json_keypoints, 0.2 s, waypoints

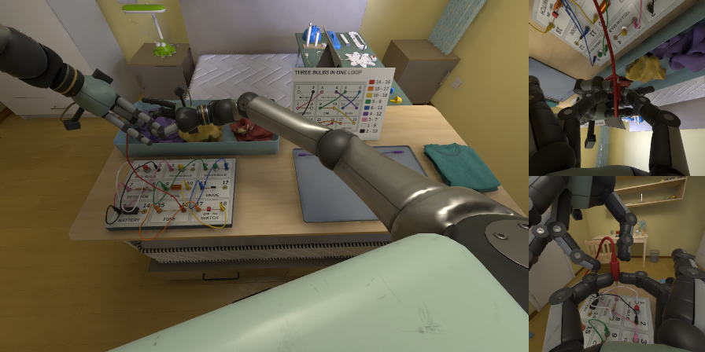R 676 148 291, 7 100 1, 100 -7 -1, 5, tips 0 -13 129, 23 83 143, 0 9 130, -23 82 143. L 667 158 319, 22 -45 -86, 90 44 0, 28, tips 0 23 145, 23 -103 129, 0 -22 147, -23 -103 129. Base. Head -19 54. Camera 126 -22 684, 55 -19 -81, -32 -95 0
{"right": {"points": [667.4, 28.6, 289.8, 663.9, 149.2, 290.9, 688.6, 147.4, 290.7], "thumb": [0.0, -13.2, 128.9], "index": [23.0, 82.7, 143.0], "middle": [0.0, 9.4, 130.4], "ring": [-23.0, 82.4, 142.6]}, "left": {"points": [640.7, 211.7, 423.1, 688.7, 168.1, 319.4, 646.1, 147.0, 319.4], "thumb": [0.0, 23.5, 144.9], "index": [23.0, -102.8, 128.9], "middle": [0.0, -21.7, 146.6], "ring": [-23.0, -102.8, 129.0]}, "base": [0.0, 0.0, 0.000], "head": [-0.323, 0.944]}

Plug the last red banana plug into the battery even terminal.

{"right": {"points": [667.4, 28.6, 289.8, 666.2, 149.1, 291.0, 686.2, 147.6, 290.8], "thumb": [0.0, -11.0, 127.5], "index": [23.0, 83.3, 142.5], "middle": [0.0, 5.1, 128.2], "ring": [-23.0, 82.4, 142.5]}, "left": {"points": [641.7, 209.7, 422.1, 689.2, 165.8, 318.3, 647.5, 145.3, 318.4], "thumb": [0.0, 22.1, 144.8], "index": [23.0, -102.9, 128.8], "middle": [0.0, -20.3, 146.5], "ring": [-23.0, -102.5, 129.2]}, "base": [0.1, 0.0, 0.000], "head": [-0.321, 0.944]}
